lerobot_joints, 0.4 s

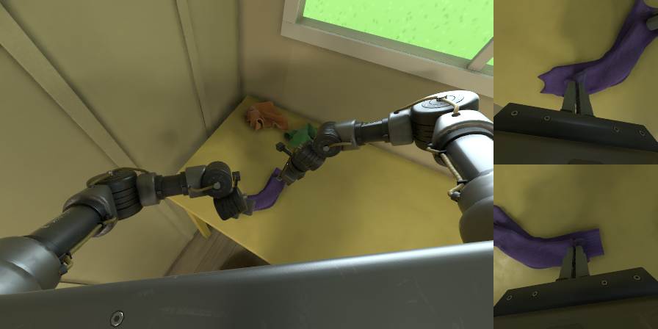R joints 72 32 -117 93 -33 -17 87, 508 -178 844, 20 28 -94, 82 -57 0, 3. L joints 48 7 -89 94 -70 -61 140, 411 -14 843, 35 -14 -93, -37 -93 0, 4. Torso joints 883. Base. Head -6 57. Camera 119 -7 1565, 54 -5 -84, -10 -100 0
{"right_j1.pos": 71.6, "right_j2.pos": 32.1, "right_j3.pos": -116.8, "right_j4.pos": 92.8, "right_j5.pos": -32.6, "right_j6.pos": -17.4, "right_j7.pos": 87.4, "right_grip.pos": 3, "left_j1.pos": 48.3, "left_j2.pos": 6.6, "left_j3.pos": -89.2, "left_j4.pos": 94.2, "left_j5.pos": -70.2, "left_j6.pos": -60.5, "left_j7.pos": 140.1, "left_grip.pos": 4, "t1.pos": 882.5, "forward.pos": 0.0, "left.pos": 0.0, "turn_left.pos": 0.0, "pan.pos": -5.7, "tilt.pos": 57.4}

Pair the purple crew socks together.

{"right_j1.pos": 69.7, "right_j2.pos": 30.0, "right_j3.pos": -116.6, "right_j4.pos": 88.3, "right_j5.pos": -31.4, "right_j6.pos": -16.1, "right_j7.pos": 85.9, "right_grip.pos": 1, "left_j1.pos": 48.1, "left_j2.pos": 7.2, "left_j3.pos": -89.5, "left_j4.pos": 90.3, "left_j5.pos": -65.1, "left_j6.pos": -57.4, "left_j7.pos": 134.9, "left_grip.pos": 6, "t1.pos": 882.6, "forward.pos": 0.0, "left.pos": 0.0, "turn_left.pos": 0.0, "pan.pos": -5.6, "tilt.pos": 57.3}
